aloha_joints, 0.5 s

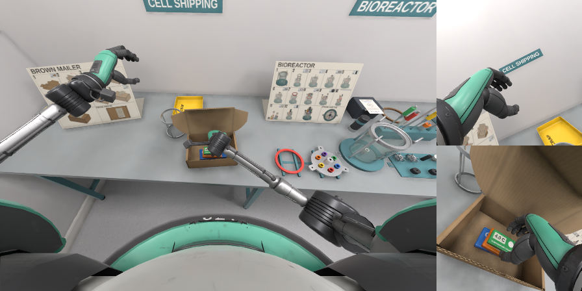R joints 23 13 -54 94 -5 -71 56, 454 26 60, 4 5 -100, 100 5 4, 53, tips 15 13 124, 21 81 126, 4 81 126, -13 81 122, -28 82 109. L joints 12 65 -17 109 -2 -8 76, 583 288 355, 74 -32 -59, -61 6 -79, 50, tips 15 -15 124, 21 -79 125, 4 -80 125, -12 -80 121, -28 -82 109. Torso joints 359. Base. Head 0 54. Camera 85 0 625, 56 0 -83, 0 -100 0
[0.217, 1.139, -0.299, 1.907, -0.043, -0.144, 1.332, 0.52, 0.015, -0.015, 0.124, 0.021, -0.079, 0.125, 0.004, -0.080, 0.125, -0.012, -0.080, 0.121, -0.028, -0.082, 0.109, 0.398, 0.222, -0.941, 1.648, -0.092, -1.232, 0.970, 0.55, 0.015, 0.013, 0.124, 0.021, 0.081, 0.126, 0.004, 0.081, 0.126, -0.013, 0.081, 0.122, -0.028, 0.082, 0.109, 0.359, 0.000, 0.000, 0.000, 0.000, 0.948]

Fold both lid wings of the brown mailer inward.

[0.218, 1.140, -0.300, 1.908, -0.042, -0.145, 1.332, 0.52, 0.015, -0.015, 0.124, 0.021, -0.079, 0.125, 0.004, -0.080, 0.125, -0.012, -0.080, 0.121, -0.028, -0.082, 0.109, 0.436, 0.225, -0.909, 1.771, -0.043, -1.372, 0.923, 0.55, 0.015, 0.013, 0.124, 0.021, 0.081, 0.126, 0.004, 0.081, 0.125, -0.013, 0.081, 0.122, -0.028, 0.083, 0.109, 0.359, 0.000, 0.000, 0.000, -0.001, 0.948]
